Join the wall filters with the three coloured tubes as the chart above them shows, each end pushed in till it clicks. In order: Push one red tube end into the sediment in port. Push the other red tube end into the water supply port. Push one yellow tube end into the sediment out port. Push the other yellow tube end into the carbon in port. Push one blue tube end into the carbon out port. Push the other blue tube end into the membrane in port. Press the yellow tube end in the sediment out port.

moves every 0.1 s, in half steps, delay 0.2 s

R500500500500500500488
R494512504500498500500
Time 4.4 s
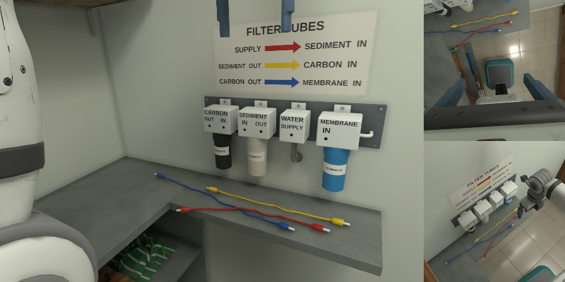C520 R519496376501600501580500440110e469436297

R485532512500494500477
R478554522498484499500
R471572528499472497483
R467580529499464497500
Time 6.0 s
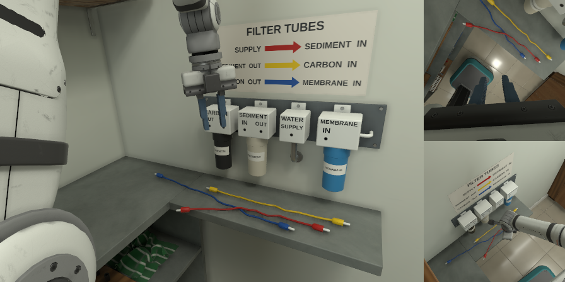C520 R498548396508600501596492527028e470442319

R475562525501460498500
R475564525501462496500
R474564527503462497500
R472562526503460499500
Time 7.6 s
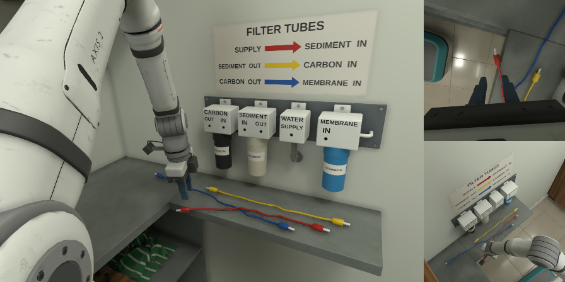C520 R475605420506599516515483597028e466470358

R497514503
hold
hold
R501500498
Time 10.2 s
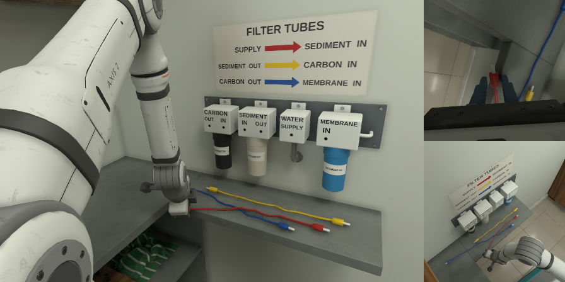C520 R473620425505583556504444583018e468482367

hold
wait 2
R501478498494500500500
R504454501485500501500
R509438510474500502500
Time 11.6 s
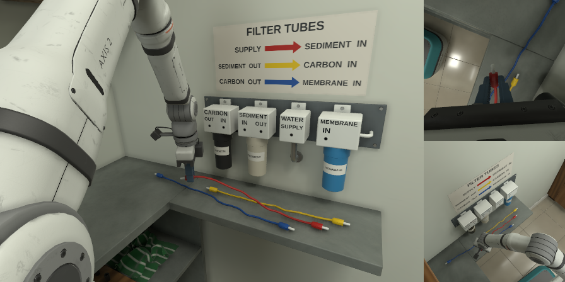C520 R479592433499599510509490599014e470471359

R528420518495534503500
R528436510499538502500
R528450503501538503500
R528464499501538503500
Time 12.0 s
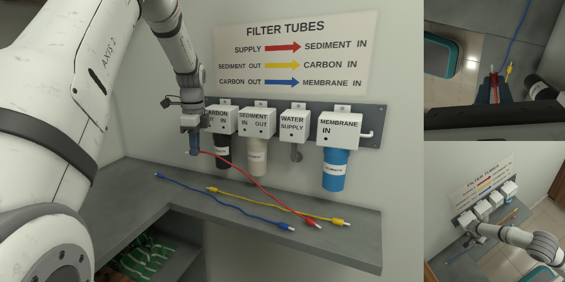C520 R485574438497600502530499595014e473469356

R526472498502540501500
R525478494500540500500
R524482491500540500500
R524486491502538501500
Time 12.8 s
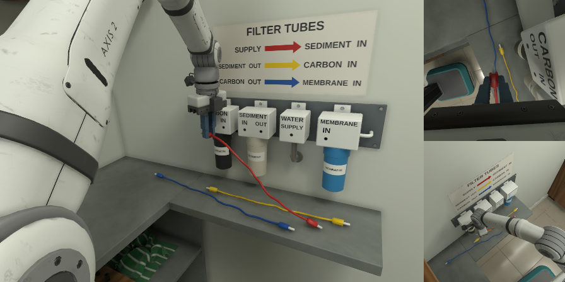C520 R496563435497600506578499563014e477464351

R522496484502538501500
R522498486502540501500
R522500486500540500500
R522502486500538500500
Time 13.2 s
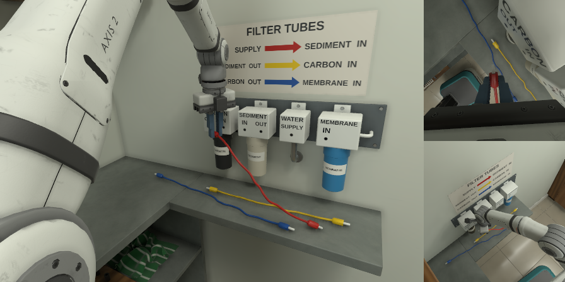C520 R501563432497600508593499538014e479462348

R522502486500538500500
R519500487502536501500
R516500489503534499500
R514500490501532498500
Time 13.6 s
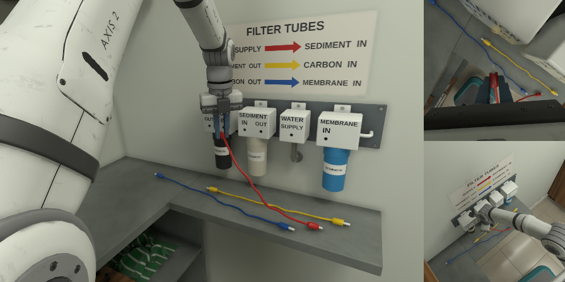C520 R505563430499600508599500510014e480461346

R514500490500530500500
R513502492500528500500
R513502492500528500500
R511500493500528500500
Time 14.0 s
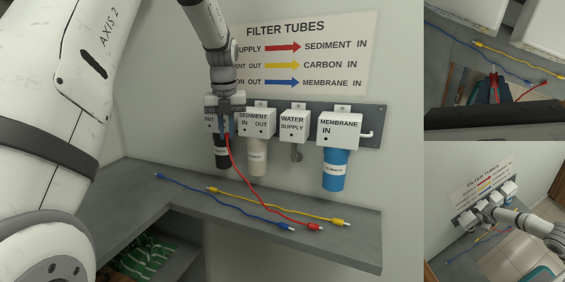C520 R508563428502600509599500487014e481460345

R512500496500526500500
R511500498502524501500
R511500499502524501500
R511498504501522498500
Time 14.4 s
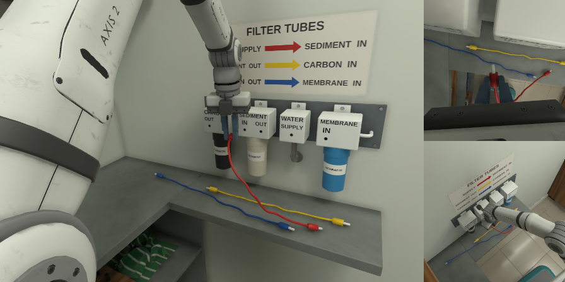C520 R511563427503600509595500467014e482460345

R514498509501520498500
R516500516500516500500
R516500520500512500500
R512498515
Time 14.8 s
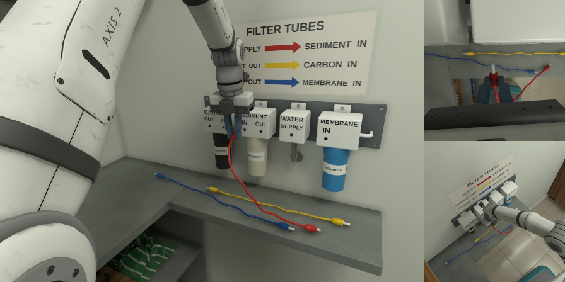C520 R514563428505599509588500453014e483461346

R504500506500502500500
hold
hold
R504496508500500500504
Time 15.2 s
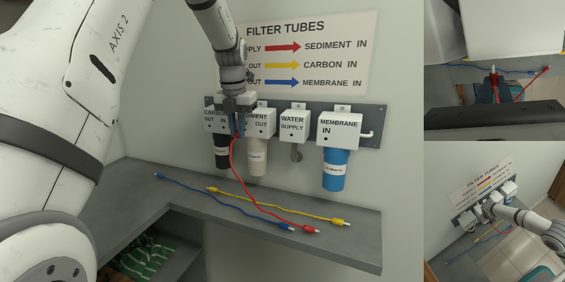C520 R516563430505599509586500449014e484463348

R509496516
R509498516
R509500511
R507500511
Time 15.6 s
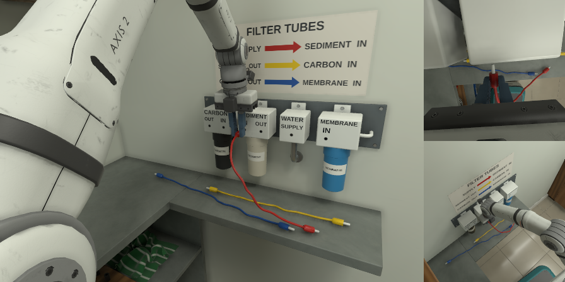C520 R517563432505599509586500449015e484465349

R508500513503500499500
R509500516
R511498518
R513498523503500499500
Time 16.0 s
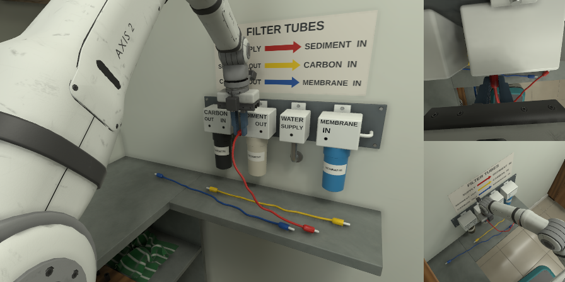C520 R518563435506599510586500449015e485466351

R514500526505500497500
R516500529
R520500534
R520500534508500496500
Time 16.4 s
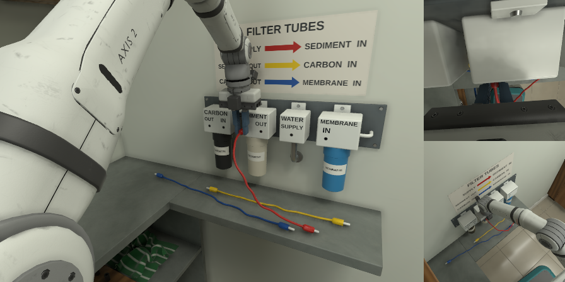C520 R519563436505599509586500449015e486469353

hold
R512498521
R508498513508500496500
R503498505505500497500
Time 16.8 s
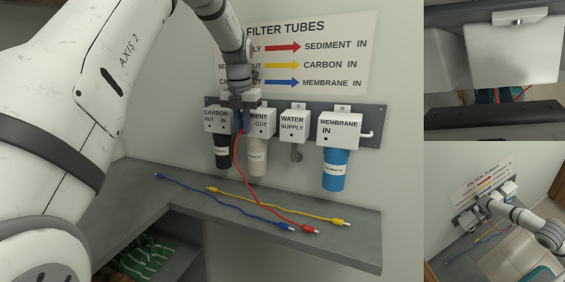C520 R520563438505600508586500449015e487470353

R498498499503500499500
R499498497
hold
hold
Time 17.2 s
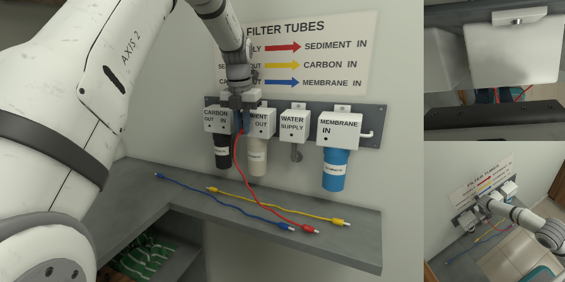C520 R520563438505599509586500449015e486469352

R499498497500500500514
hold
hold
hold
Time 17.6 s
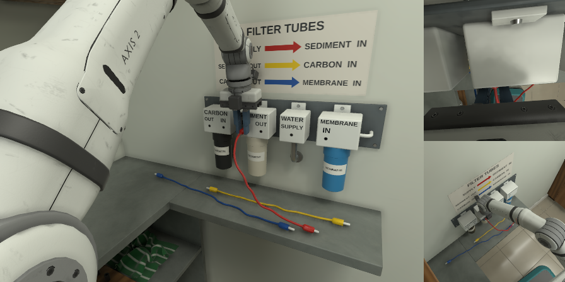C520 R520563437505599509586500449020e486468352

hold
hold
R495484490500502500500
R493468477500504500500
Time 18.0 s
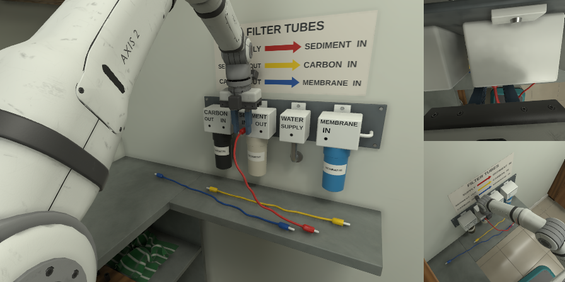C520 R520563437505599509586500449029e486468352

R498466463500510500500
R507482454498518499500
R520504448496526501500
R529522444493530502500
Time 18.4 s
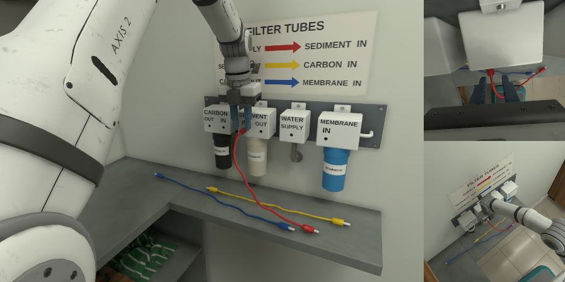C520 R520558430506599508582500443029e485462346

R536536445493534502500
R537544447493536502500
R536550449493536502500
R538554450492536504500
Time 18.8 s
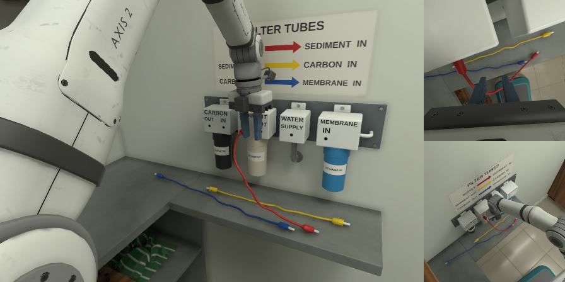C520 R527564419506600502566498425029e489461344

R539556452494536504500
R539558454495536503500
R539558454495536503500
R537560453494534504500
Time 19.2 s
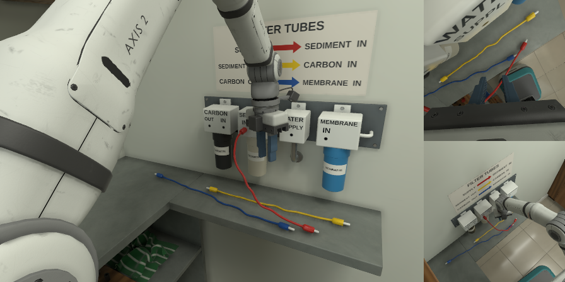C520 R535576409503600497544496410029e495465344

R537562453494534504500
R539562454494536504500
R541564455496536505500
R543564462496534505500
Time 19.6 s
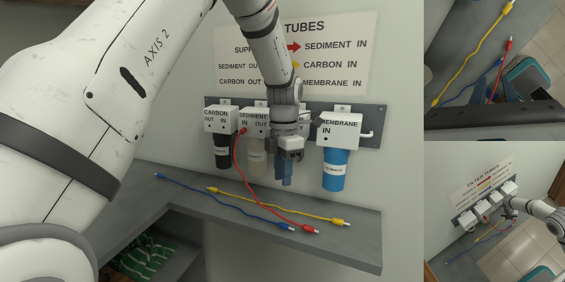C520 R544590399498600492519493402029e504471345

R546562471494532506500
R545560479491530508500
R536552487494522506500
R522538491497512503500
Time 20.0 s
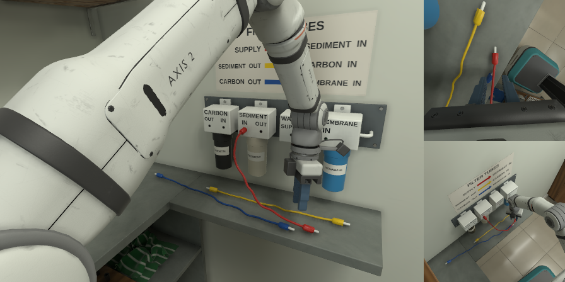C520 R553603392491599489495489401029e515482347

R511520493
hold
hold
hold
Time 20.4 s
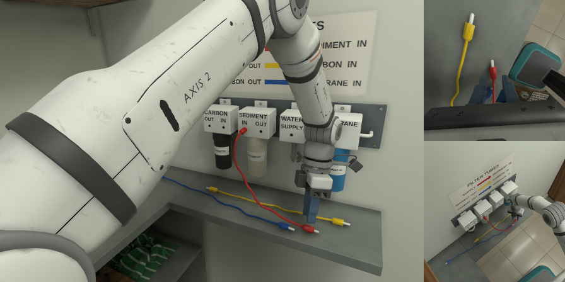C520 R557609391489599488490487401029e518487348

hold
R496520501497498497500
R492540499494496494500
R492546499494496494500
R495534496
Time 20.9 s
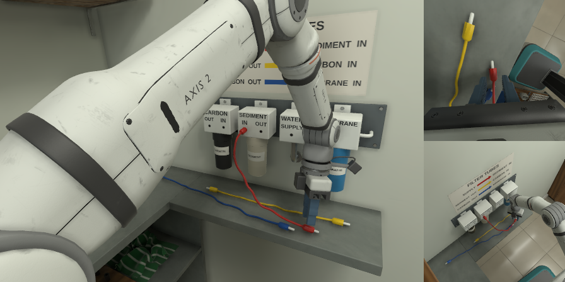C520 R556613391491599486491485402029e518490350

R497518495
hold
R500500500
R500500500500500500471
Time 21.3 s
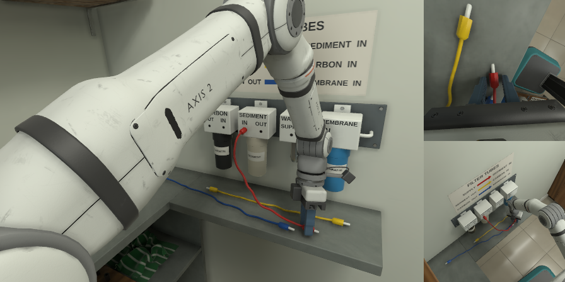C520 R555618391493599484492484402029e518492351

hold
hold
hold
hold
hold
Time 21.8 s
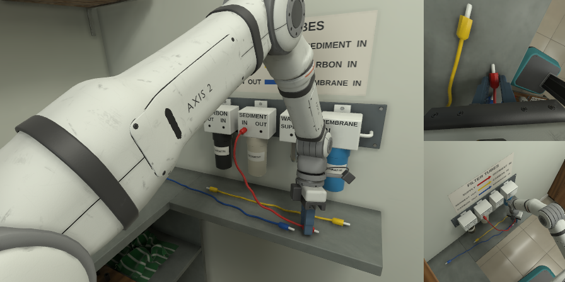C520 R555618391493599484492484402016e518493351

hold
hold
R498478499500498500500
R496456499503492497500
R489442494506484494500
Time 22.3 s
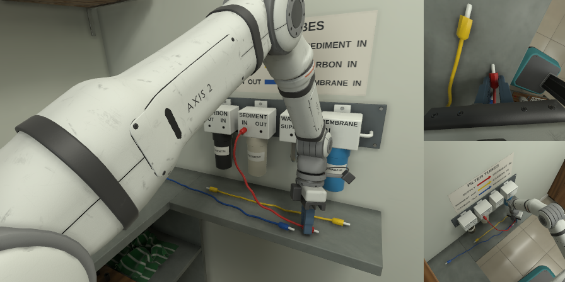C520 R555617391493598484493484402015e518491351

R480440491508476490500
R480440495508470488500
R482442504508466490500
R486444510506464489500
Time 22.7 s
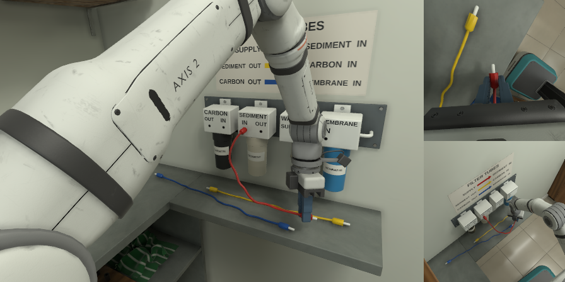C520 R552604389502599489508489401015e511478346

R490444516506464489500
R489446520507466492500
R489448520507466492500
R487450519507464492500
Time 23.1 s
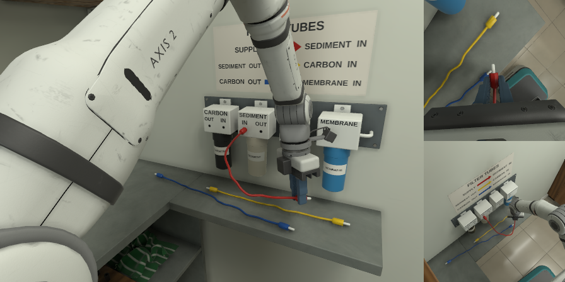C520 R549592393511599496533493406015e504468342

R487450519509464492500
R487450519509464492500
R489452521511464493500
R490452524511466493500
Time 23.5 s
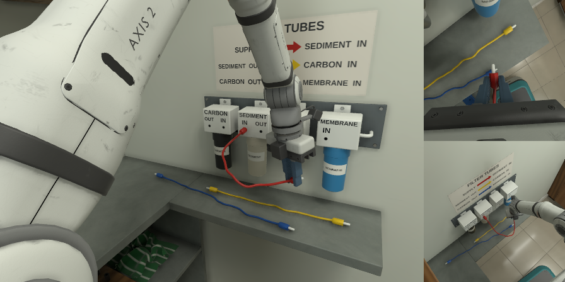C520 R546582397517598506556495417015e498461337

R491452527510466495500
R494450532510464495500
R496452537512466496500
R501460540510470497500
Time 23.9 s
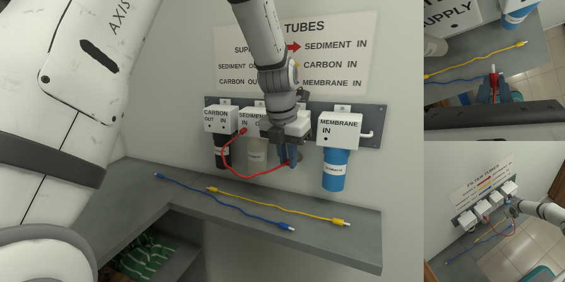C520 R545571402518597518575498434015e494455333

R509468543509476499500
R513480542504486499500
R514490534502494501500
R508498520
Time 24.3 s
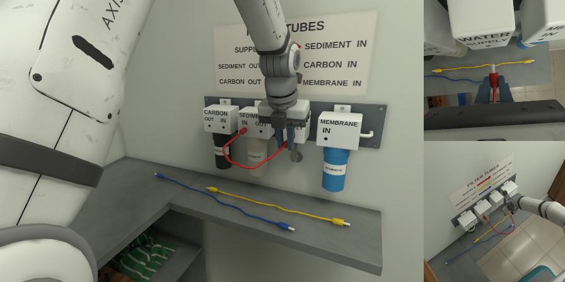C520 R546564411516595526586500448015e494455333

hold
hold
hold
R500498500501500498504
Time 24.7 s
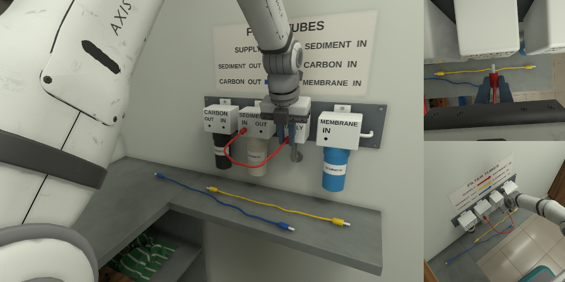C520 R547564414515595527586500449015e495456334

R503498505
R505498510
R507500511
R507500511
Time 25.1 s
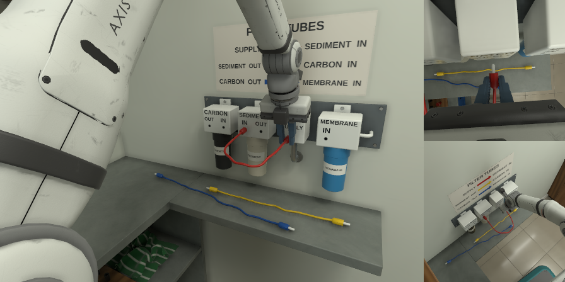C520 R547564415516595527586500449015e495457334

R507498511
R508498513501500498500
R509500516
R511500518503500499500
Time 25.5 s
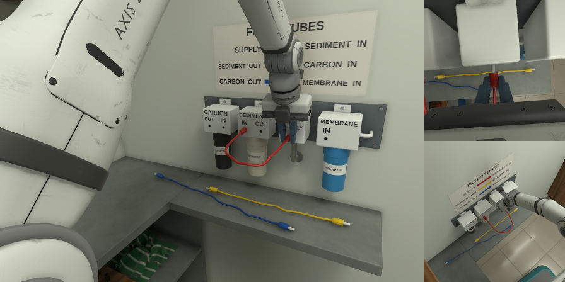C520 R549564417517595527586499449015e496458336

R515498524
R516498527505500497500
R518498529
R520498534
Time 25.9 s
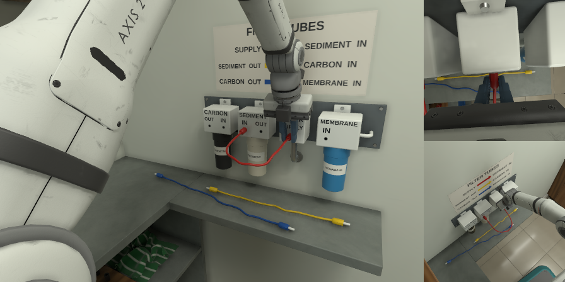C520 R550564419516595526586500449015e497460338

R522498535
R518498529
R512498521
R506498513
